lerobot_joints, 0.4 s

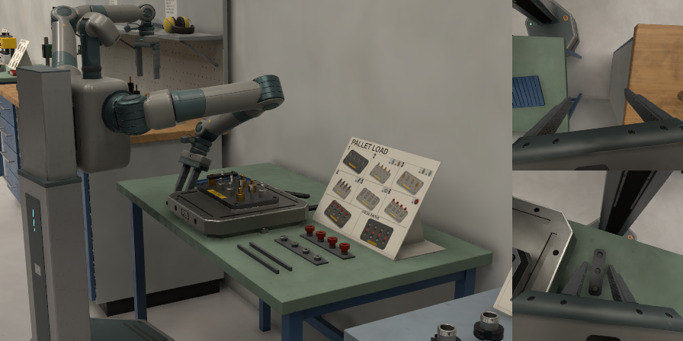R joints 101 27 -124 129 -69 59 -93, 311 -113 18, -47 1 -88, 2 100 0, 48. L joints -22 132 29 88 129 -92 18, 540 469 393, 0 0 -100, 0 100 0, 128. Torso joints 622. Base. Camera -980 -2135 703, 61 75 -24, 78 -63 0
{"right_j1.pos": 100.6, "right_j2.pos": 27.2, "right_j3.pos": -123.6, "right_j4.pos": 129.5, "right_j5.pos": -69.5, "right_j6.pos": 59.1, "right_j7.pos": -92.5, "right_grip.pos": 38, "left_j1.pos": -21.9, "left_j2.pos": 132.2, "left_j3.pos": 29.2, "left_j4.pos": 88.3, "left_j5.pos": 128.5, "left_j6.pos": -91.6, "left_j7.pos": 17.8, "left_grip.pos": 100, "t1.pos": 621.8, "forward.pos": 0.0, "left.pos": 0.0, "turn_left.pos": 0.0}

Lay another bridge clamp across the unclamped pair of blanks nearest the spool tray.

{"right_j1.pos": 100.6, "right_j2.pos": 27.2, "right_j3.pos": -123.5, "right_j4.pos": 129.3, "right_j5.pos": -69.3, "right_j6.pos": 59.3, "right_j7.pos": -92.7, "right_grip.pos": 15, "left_j1.pos": -21.9, "left_j2.pos": 132.2, "left_j3.pos": 29.2, "left_j4.pos": 88.3, "left_j5.pos": 128.5, "left_j6.pos": -91.6, "left_j7.pos": 17.8, "left_grip.pos": 100, "t1.pos": 621.8, "forward.pos": 0.0, "left.pos": 0.1, "turn_left.pos": 0.0}
